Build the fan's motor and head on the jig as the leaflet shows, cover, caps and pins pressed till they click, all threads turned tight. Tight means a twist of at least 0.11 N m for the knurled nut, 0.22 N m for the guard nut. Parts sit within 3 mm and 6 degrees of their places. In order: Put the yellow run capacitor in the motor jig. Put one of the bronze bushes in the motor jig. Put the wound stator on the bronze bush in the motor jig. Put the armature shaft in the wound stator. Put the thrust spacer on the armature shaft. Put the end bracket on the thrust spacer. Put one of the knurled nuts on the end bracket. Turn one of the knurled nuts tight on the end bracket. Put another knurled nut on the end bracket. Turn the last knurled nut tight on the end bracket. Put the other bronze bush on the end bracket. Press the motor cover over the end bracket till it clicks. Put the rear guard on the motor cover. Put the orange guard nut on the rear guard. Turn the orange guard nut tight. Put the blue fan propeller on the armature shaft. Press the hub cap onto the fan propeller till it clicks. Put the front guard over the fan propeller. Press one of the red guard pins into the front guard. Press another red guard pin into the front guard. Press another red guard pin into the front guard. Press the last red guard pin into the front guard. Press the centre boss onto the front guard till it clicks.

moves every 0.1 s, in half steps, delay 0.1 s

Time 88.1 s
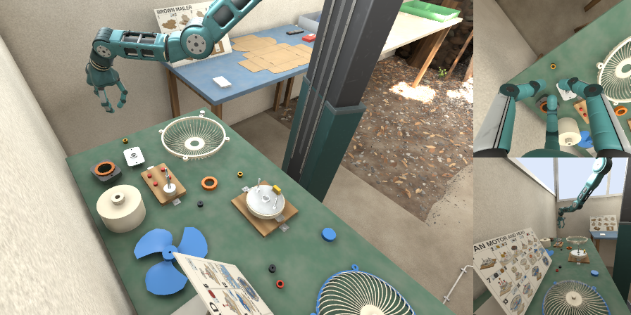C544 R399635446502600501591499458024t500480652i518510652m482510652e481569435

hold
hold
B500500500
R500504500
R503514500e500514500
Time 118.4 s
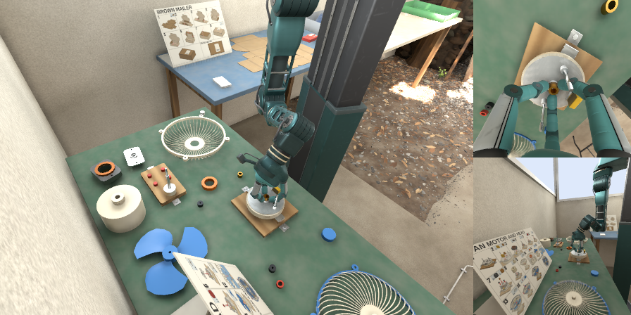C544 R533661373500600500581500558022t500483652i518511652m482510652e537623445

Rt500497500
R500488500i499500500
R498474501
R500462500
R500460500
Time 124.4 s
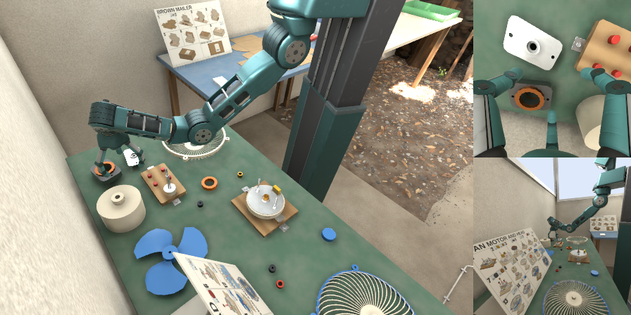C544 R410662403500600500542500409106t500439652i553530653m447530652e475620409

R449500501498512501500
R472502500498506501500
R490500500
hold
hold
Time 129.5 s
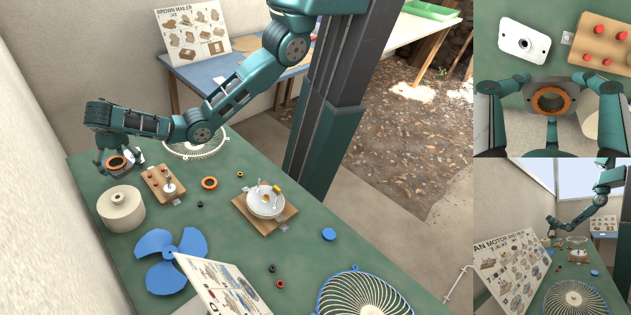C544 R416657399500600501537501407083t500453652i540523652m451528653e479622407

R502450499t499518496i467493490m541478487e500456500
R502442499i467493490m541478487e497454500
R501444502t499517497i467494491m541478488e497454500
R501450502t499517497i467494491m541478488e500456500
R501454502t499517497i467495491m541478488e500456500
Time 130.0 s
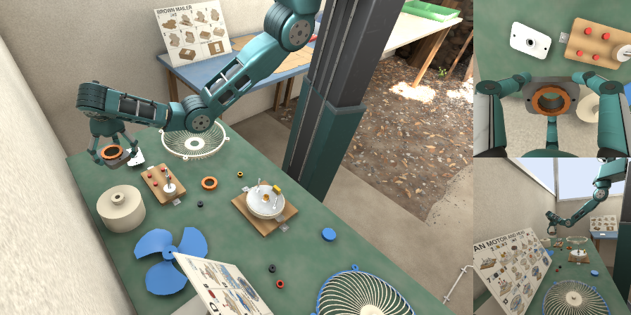C544 R416644399500600501537501407083t500453652i540523652m451528653e479610407

R500454500t499517497i467495491m541478488e500456500
R502452499t499517497i467495491m541478488e500456500
R502450499t499517497i467496491m541478488e500456500
R503452500t499516497i467496491m541478487e500456500
R501452502t499516497i467496491m541478487e500456500
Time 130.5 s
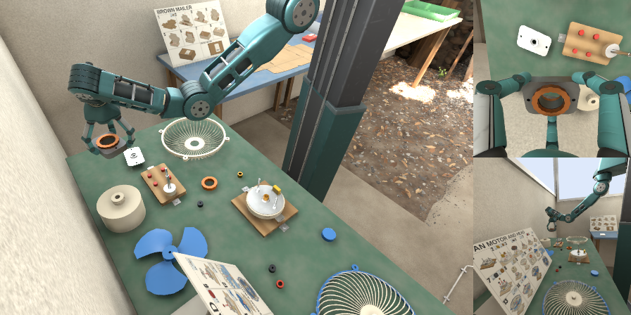C544 R416633399500600501537501407083t500453652i540523652m451528653e479599407

R501452502t499516497i467497491m541478487e500456500
R500450500498500501500t499516497i467497491m541478487e498456501
R500454500t499516497i467497491m541478487e500456500
R501452502t499516497i467497491m541479487e500456500
R501452502t499516497i468497491m541479487e500456500
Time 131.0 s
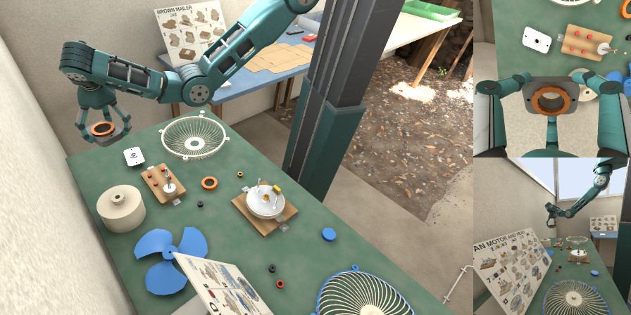C544 R416622399500600500537500407083t500452652i540523652m451528653e479588407

R503450500t499516497i468497491m541479487e499456498
R502452499t499516497i468497491m541479487e499456498
R502454499t499516497i468497491m541479487e499456498
R500452500t499516497i468497491m541479487e499456498
R501454502t499516497i468497491m541479487e500456500
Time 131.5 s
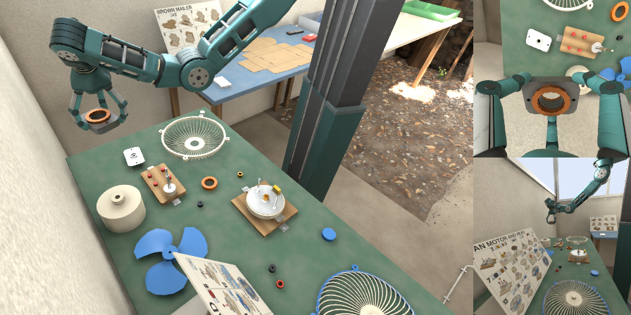C544 R416610399500600500537500407083t500452652i540523652m451528653e479577407

R501452502t499516497i468497491m541479487e500456500
R501452502t499516497i468497492m541479487e500454500
R501452502t499516497i468497492m541479487e500454500
R503460500t499516497i468497492m541479487e503456500
R502468499t499516497i468497491m541479487e503464500
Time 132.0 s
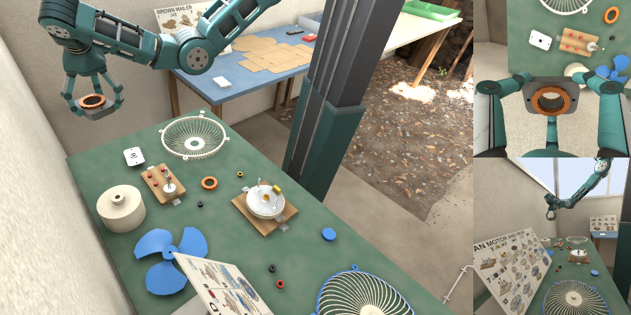C544 R416599399500600500537500407083t500452652i540523652m451528653e479565407

R502478499t499516497i468497491m542479487e500480500
Rt499516497i468497492m542479487e500494500
Rt499516497i468497492m542479487
Rt499516497i468497492m542479487
Rt499516497i468497492m542479487
Rt499515497i468497492m542480487
R501494502t499515497i468497492m542480487 B500500499
Rt499515497i468497492m542480487 B497500493
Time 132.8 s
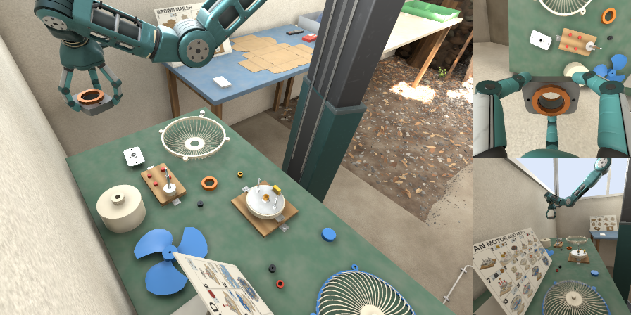C544 R416597399500600500537500407083t500452652i540523652m451528653e480563407

Rt499515497i468497491m542480487 B492500481
Rt499515497i468497491m542480487 B485500465
R505492506t499515497i468497492m542480487 B480501451
Rt499515497i468497492m542480487 B475501440
Rt499515497i468497492m542480487 B472502432
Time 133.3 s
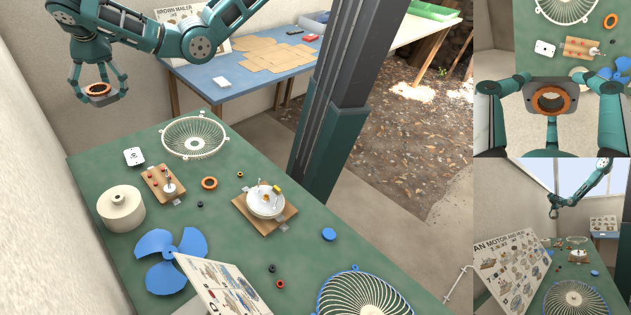C544 R418598416500600500527500404083t500452652i540523652m451528653e484563419

R504494502t499515497i468497492m542480487 B469502426
Rt499515497i468497492m542480487 B468502422
R502494499t499515497i468497492m542480487 B467502423
Rt499515497i468497492m542480487 B468502424
Rt499515497i468497492m542480487 B470502429
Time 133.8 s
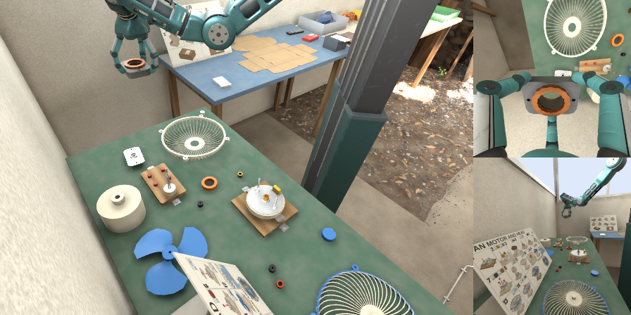C544 R434598457500600500501500400083t500452652i540523652m451528653e498563442

Rt499515497i468497492m542480487 B474502437
R499496498t499515497i468497492m542480487 B478501448
Rt499515497i468497492m542480487 B483501460
R496498495t499515497i468497492m542480487 B489501474
R496496495t499515497i468496492m542480487 B495501488
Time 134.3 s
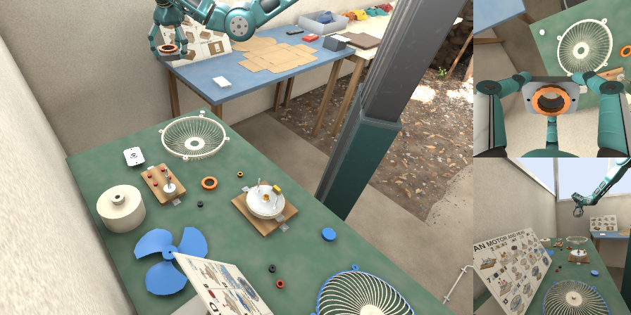C544 R453597483500600500480500402083t500452652i540523652m452528653e510563455

R496496495t499515497i468496492m542480487 B493501501
Rt499515497i468496492m542480487 B482500509
Rt499515497i468496491m542480487 B466500515
Rt499515497i468496492m542480487 B453500519
Rt499515497i468496492m542480487 B443499522
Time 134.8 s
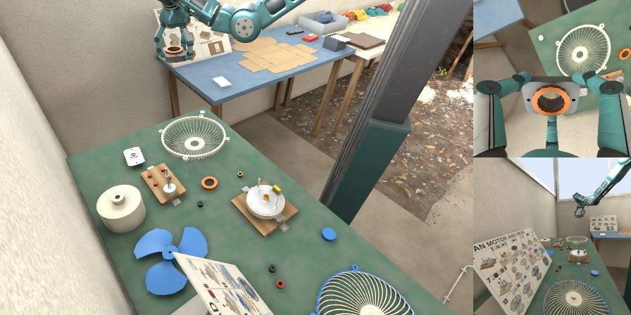C544 R459599478501600500482500402083t500452652i540523652m451528653e521562449

R516486494t499515497i468496492m542480487 B437499526
Rt499515497i468496491m542480487 B436499526
Rt499515497i468496491m542481487 B439499524
Rt499515497i468496492m542481487 B445499523
Rt499515497i468496492m542481487 B454499519
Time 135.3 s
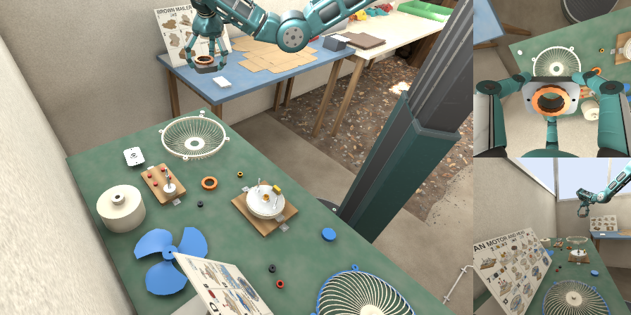C544 R488597457500600500490500400083t500452652i540523652m451528653e551563433

Rt499515497i468496492m542481487 B466499513
Rt499515497i468496491m542481487 B481500507
Rt499515497i468496491m542481487
Rt499515497i468496491m542481487
Rt499515497i468496492m542481487
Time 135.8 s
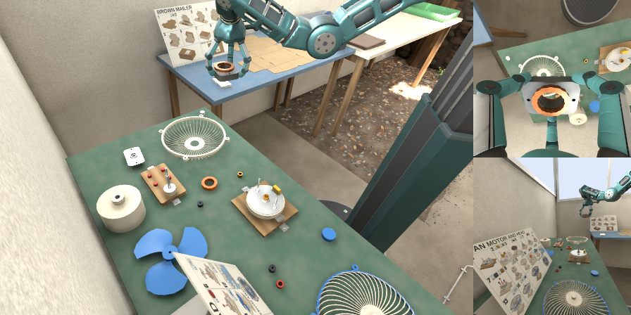C544 R500597449499600500494500400083t500452652i540523652m451528653e560563429

R497498503t499515497i468496492m542481487
Rt499515497i468496492m542481487
Rt499515497i468496491m542481487
Rt499515497i468496491m542481487
Rt499515497i468496491m542481487
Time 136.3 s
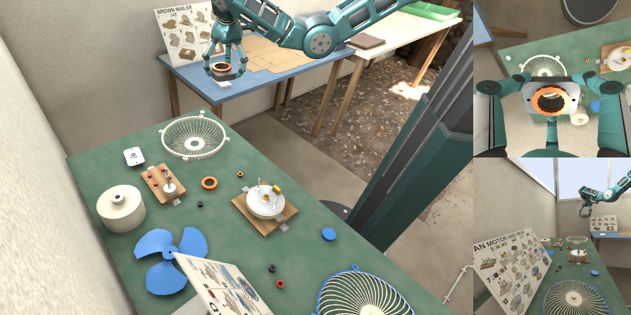C544 R499597450500600500494500400083t500452652i540523652m451528653e560563429

Rt499515497i468496492m542481487
Rt499515497i468496492m542481487
Rt499515497i468496491m542481487
R508496494500492500500t499515497i468496491m542481487
R508500488500484500500t499515497i468496491m542481487
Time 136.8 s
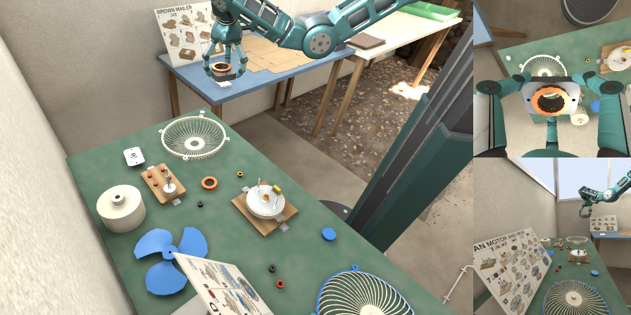C544 R499598450500600500494500400083t500452652i540523652m451528653e560563429

R509506480500476503500t499515497i468496492m542481487
R507508474500470503500t499515498i468496492m542481487
R507512471500464500500t499515498i468496492m542481487
R510510471500462500500t499515497i468496491m542481487
R513512471500462500500t499515497i468496492m542481487
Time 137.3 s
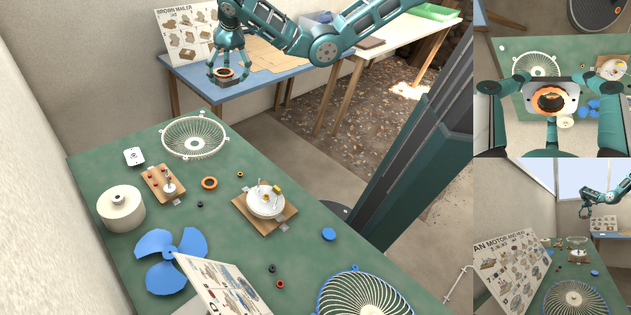C544 R501601443500600500523500403083t500452652i540523652m451528653e566569426

R513510471498464501500t499515497i468496492m542481487
R513512469498462501500t499515497i468496492m542481487
R512514464498462501500t499515497i468496492m543482487
R515518459500462500500t499515497i468496492m543482487
R518520456500462500500t499515497i468496492m543482487
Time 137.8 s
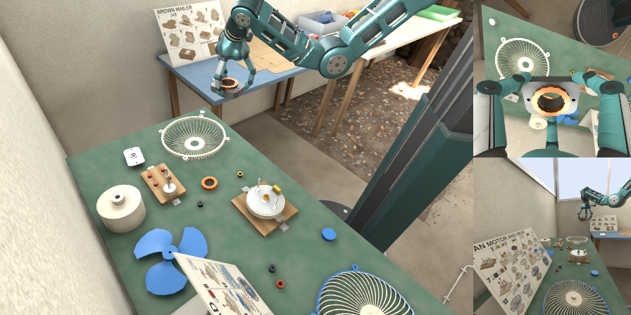C544 R503605436500600500551500414083t500452652i540523652m451528653e573575423

R522524451498462501500t499515497i468496492m543482487
R523526447498464501500t499515497i468496492m543482487
R525528440498462501500t499515497i468496492m543482487
R529532437498464501500t499515497i468496492m543482487
R533536431498468501500t499515497i468496492m543482487
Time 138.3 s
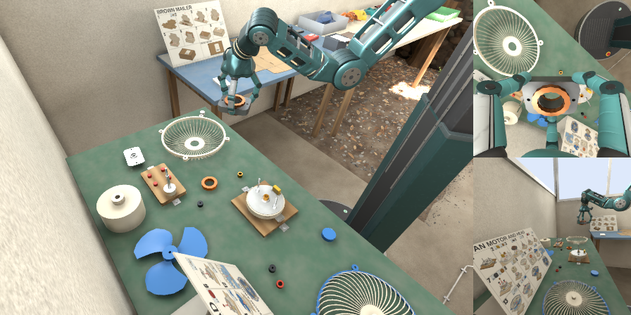C544 R509613422500600500577500437083t500452652i540523652m451528653e584582420

R535540424500474500500t499515497i467496492m543482487
R542544419500488500500t499515497i467496492m543482487
R545546416498504501500t499515497i467496492m543482487
R547548416497520500500t499515497i467496492m543482487
R546546420497532500500t499515497i467496491m543482487
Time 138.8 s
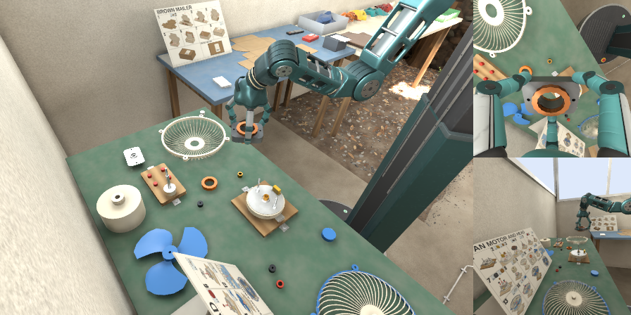C544 R519625402499600500584501446083t500452652i540523652m451528653e594586414

R542540429499536498500t499515497i467496491m543482487
R538534440500538500500t499515497i467496492m543482487
R532528450498538501500t499515497i467496492m543482487
R526524460497538500500t499515497i467496492m543482487
R523518468499538498500t499515497i467496491m543482487
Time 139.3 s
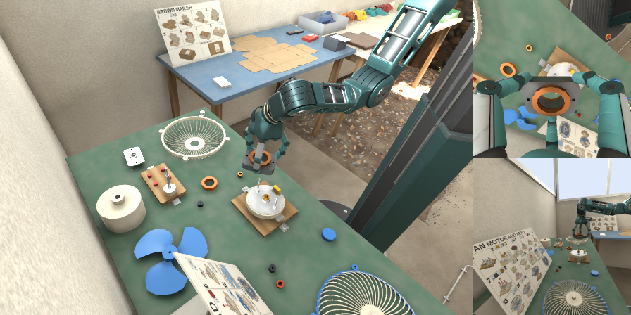C544 R529636385499600500562501422083t500452652i540523652m451528653e595585407

R519514473500538500500t499515497i467496491m543482487
R518514475500538500500t499515497i467496492m543482487
R518514475497538500500t499515497i467496492m543482487
R518512475497536500500t499515497i467496492m543482487
R516512479500532500500t499515497i467496491m543482487
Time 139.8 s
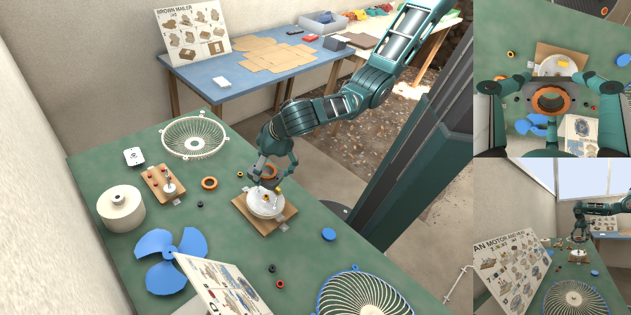C544 R534641378500600500532500405083t500452652i540523652m452528653e592582401

R514508483500526500500t499515497i467496491m543482487
R509504490500518500500t499515497i467496491m543482487
R505500493t499515497i467496492m543482487
Rt499515497i467496492m543482487
Rt499515497i467496491m543483487
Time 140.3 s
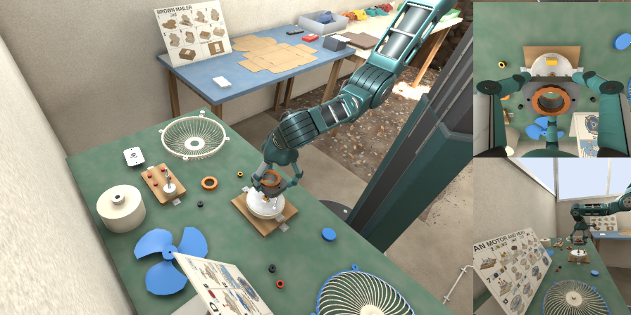C544 R537643375500600500516500401083t500452652i540523652m452528653e590580399

Rt499515497i467495491m543483487
Rt499515497i467495491m543483487
Rt499515498i467495492m543483487
Rt499515498i467495492m543483487
Rt499515497i467495491m543483487
Rt499515497i467495492m543483487
R501500502500502503500t499515497i467495492m543483487
R504504502t499515497i467495492m543483487
R504506502t499514497i467495491m543483487
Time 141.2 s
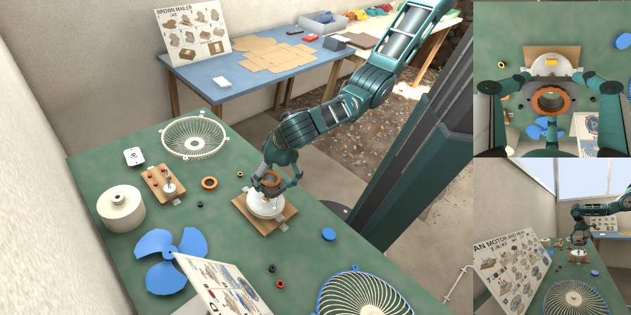C544 R537644375499600500515501401083t500452652i540523652m451528653e591581399

R503506500501500502500t499514497i467495491m543483487
R500506500t499514497i467495491m543483487
R500506500t499515497i467495491m543483487
R500504500t499515497i467495491m543483487
R500504500t499514497i467495491m543483486
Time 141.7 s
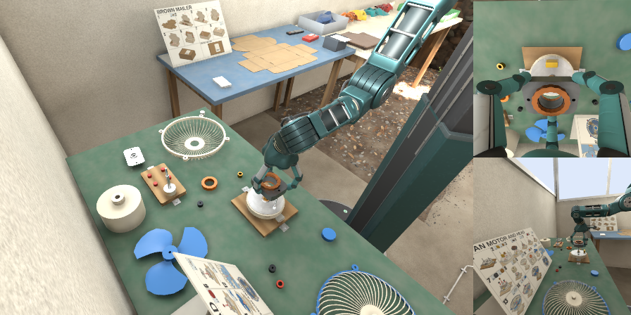C544 R537647375499600501515501401083t500452652i540523652m452528653e591580399

R500504500t499514497i467495491m543483486
R500506500t499514497i467495491m543483487
Rt499514497i467495491m543483487
Rt499514497i467495491m543483487
Rt499514497i467495491m543483487
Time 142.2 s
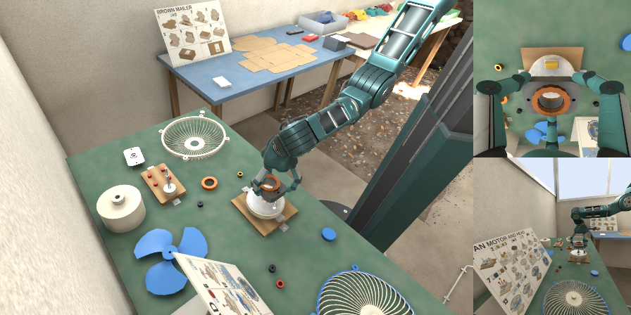C544 R537648375499600501515501401083t500452652i540523652m452528652e590580398

Rt499514497i467495491m543483487
R501500502t499514497i467495491m543483487
R501518502t499514498i467495492m543483487
R501538502t499514498i467495492m543483487
R500546500t499514498i467495492m543483487
R500540500t499514497i467495491m543483487
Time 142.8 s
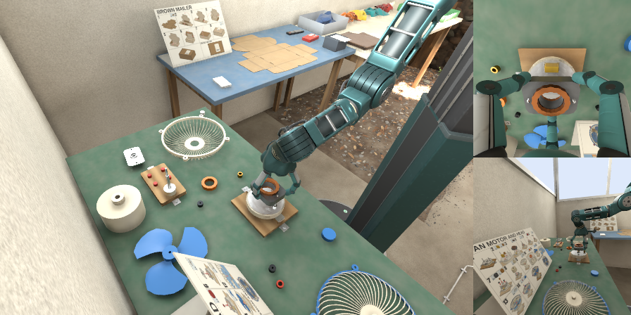C544 R537655375499600501515501401083t500452652i540523652m452528652e589579397

R500522500t499514497i467495491m543483487
Rt499514497i467495491m543483487
Rt499514497i467495491m543484487
Rt499514498i467495491m543484487
R500500500t499511499i476492495m534487493
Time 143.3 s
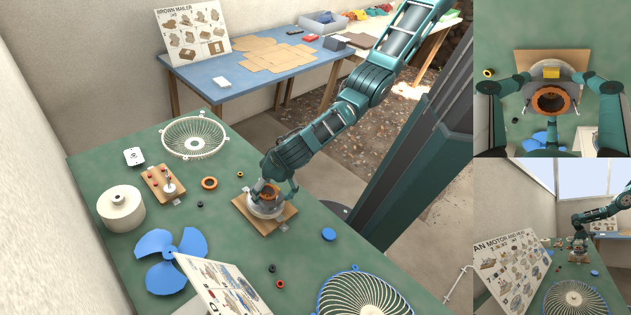C544 R537659375499600501515501401083t500452652i540523652m452528652e588578397

Rt500504499i491499499m512496499
Rt500499500i501500500m499500500
Rt500499500
Rt500498500i501501500m499500500
Rt500498500i502501500m499501500
Rt500493500i506504500m496502500
Rt500492500i510506500m494503500
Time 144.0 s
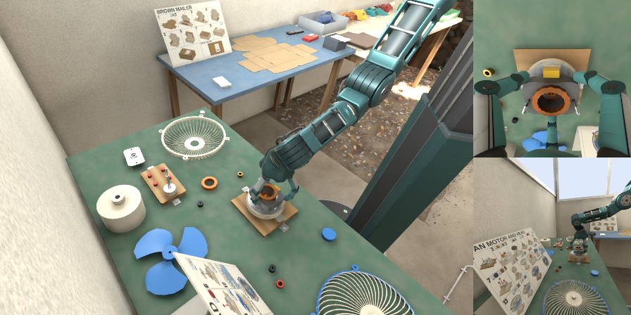C544 R537659375499600501515501401091t500448652i543525652m448530652e588578397

Ri508504500m496502500
Rm499500500
R500496500m503499500
R500476500m504498500
R499454498500496500500m504497500
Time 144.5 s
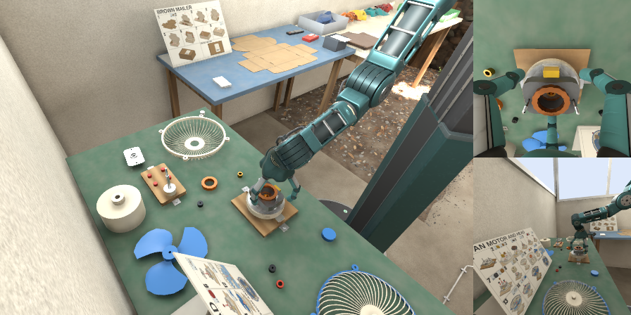C544 R537655375498600501515501401102t500442652i551529652m447531652e589579397

R493448498500486500500
R486456496500472500500
R478466495500458500500
R472476492502448499500
R470478492502442499500
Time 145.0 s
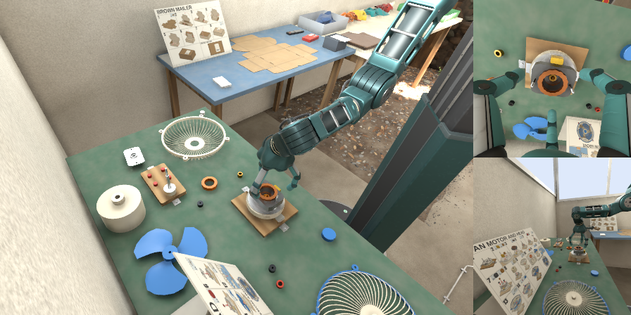C544 R533646374499600501542501409101t500442652i551529652m449530652e591581399

R471480490500444500500
R476484494498456501500
R485488497498470501500
R492494499500484500500
hold
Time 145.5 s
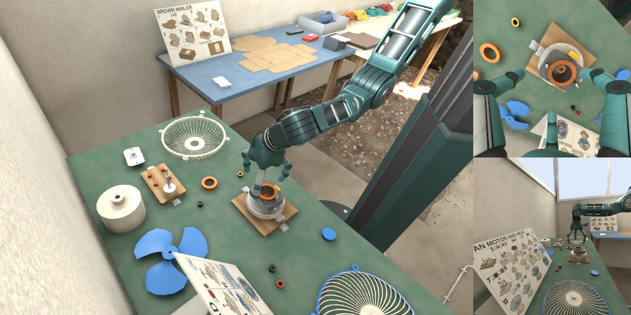C544 R527643372499600500571501429101t500442652i551529652m449530652e592582401

hold
hold
B503500500
B512500500
B525500499
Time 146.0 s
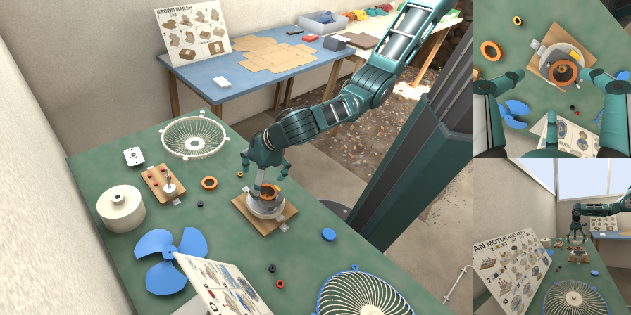C544 R526642372498600500571501429101t500442652i551529652m449530652e590582401

R496502501500500500500 B539500498
B550500497
B558500497
B564499497
B566499497
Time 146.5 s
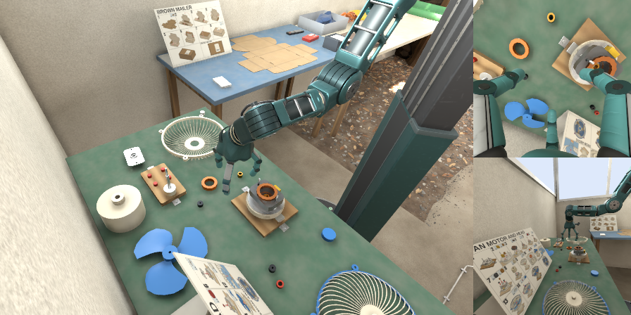C544 R500643378498600500570501429101t500442652i551529652m449530652e565582406

B565500499
B561500501
B555500500
B544500499
B532500500
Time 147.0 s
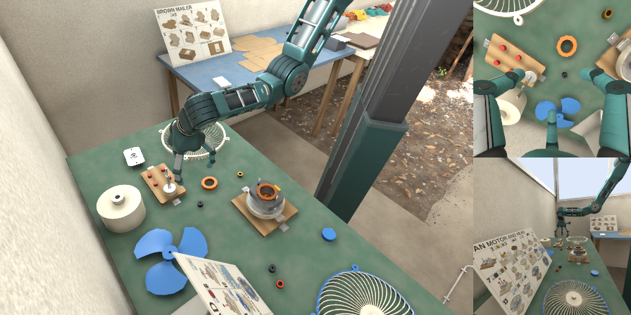C544 R470643384499600500570501429101t500442652i551529652m449530652e536582412

B519500500
hold
hold
hold
hold
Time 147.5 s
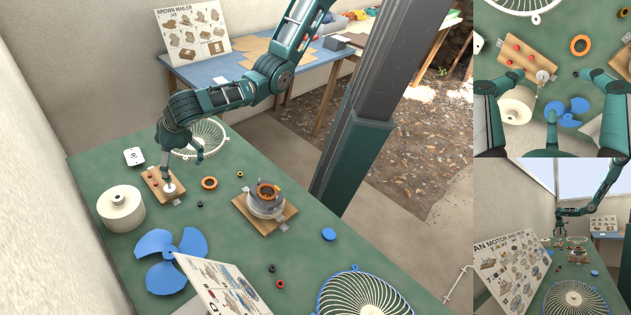C544 R466642385498600500570501429101t500442652i551529652m449530652e531582413

hold
hold
hold
hold
hold
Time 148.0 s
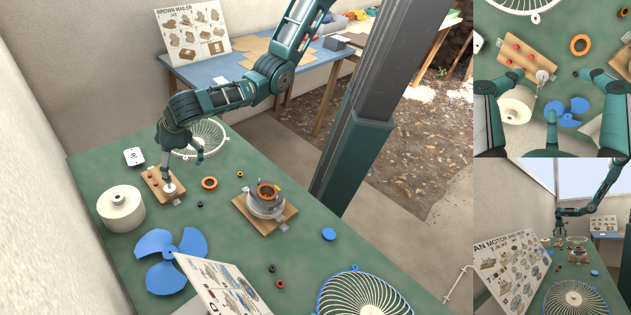C544 R466643385498600500570501429101t500442652i551529652m449530652e531582413

R497506500500492500500t500503500i495497500m504498500
R490512498500482500500t500509500i491495500m509495500
R487518497500476500500t500510500i489494500m511494500
R486520496500472500500t500509500i489494500m510494500
R486524496499466498500t500510500i490494500m510494500
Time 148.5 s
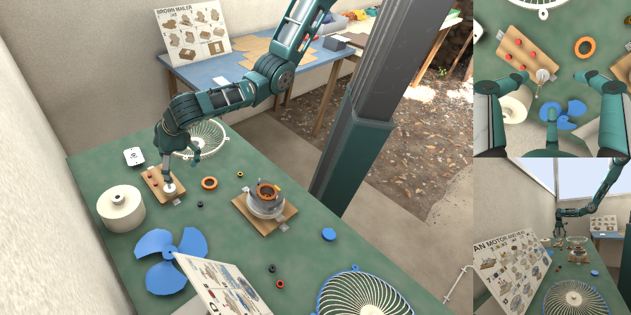C544 R464646384499600500580501441079t500451652i541523652m459524652e531582413

R485524494499462498500t500511500i490494500m510494500
R483526496500462500500t500511500i490494500m510494500
R482526494500462500500t500511500i490494500m510494500
R483524496500466500500t500511500i492495500m509495500
R486520496498470501500t500506499i493496498m508495498
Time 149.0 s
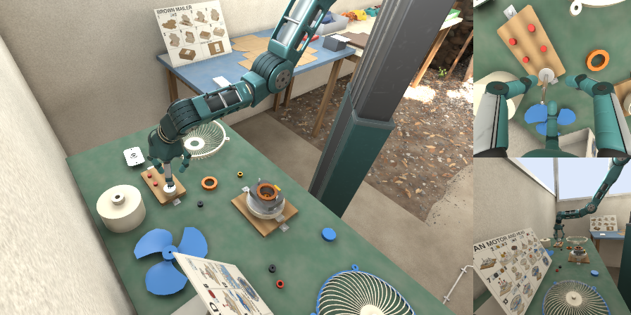C544 R460653382500600500595500470046t500468652i526515652m473516653e529582414

R490516498498476501500t500501500i499500500m501499500
R493514498500482500500t500501500i500500501m501500500
R494506499500490500500t500510497i488493496m512493495
R497502500t500501501i500500501m501500501
Rt500503499i495497498m505497498
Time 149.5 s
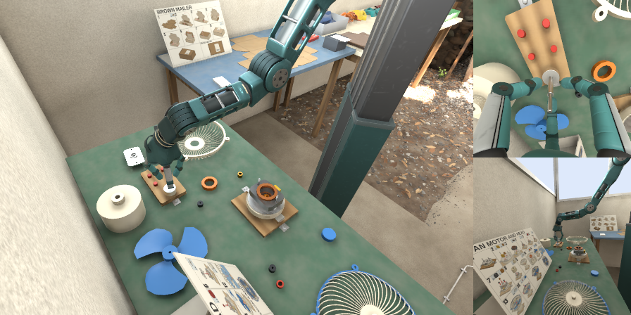C544 R458655382500600500599500484027t500476651i518511650m482510650e528581415

Rt500497502i505503502m494503503
hold
hold
R500518500t500504501i497498501m503498501
R499534498500498500500t500505500i497498500
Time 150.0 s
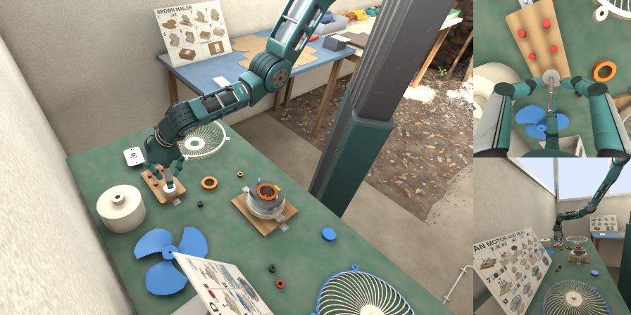C544 R458657382500600500599500483036t500474653i522513652m477513653e528581415

R499534498t500506500i496498500m505497500
R499522498500500500500t500506500i496497500m506497500
Rt500505500i496498500m505497499
Rt500506500i496498500m505497500
Rt500506500i496497500m505497500
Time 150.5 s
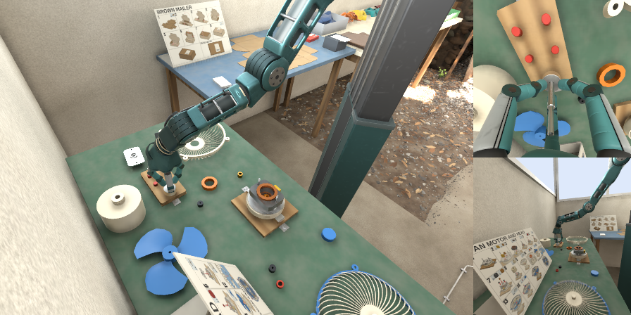C544 R458662382500600500599500484019t500483653i516509652m485509653e526580413

R501500502t500506500i496498500m505497500
Rt500506500i496497500m505497500
Rt500500499i495497500m505497500
Rm505497500
Ri495497500m501499499
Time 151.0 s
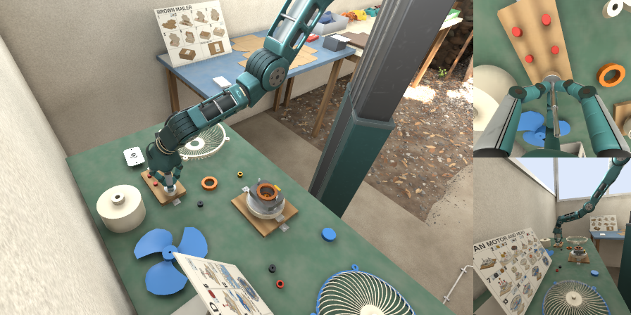C544 R458662382500600500599500484008t500487653i511506653m491505654e526580413

Rt500506498i496498497m505497496
Rt500514495i489493493m512493492
Rt500515494i488492491m515491491
Ri488492492m514491491
Ri487492491m514491491
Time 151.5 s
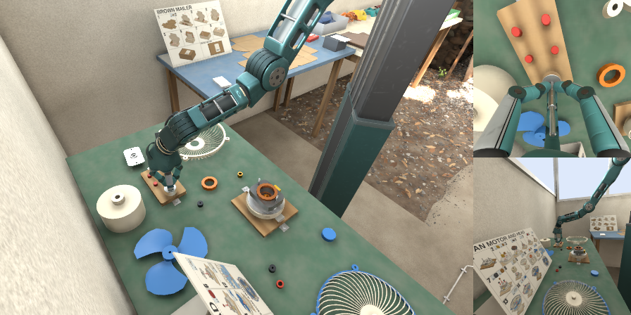C544 R458662382500600500599500484004t500489653i510506652m492505652e526580413

Ri487492491m514491491
Rt500513493i487491491m514491491
Rt500514493i487491491m514490490
Ri487491491m515490490
Rt500514492i486490490m515490489
R500494500t500515492i486490490m515489489
R500488500i485490490m516489489
R500478500i485489489m516489489
R503470500i485489489m516489489
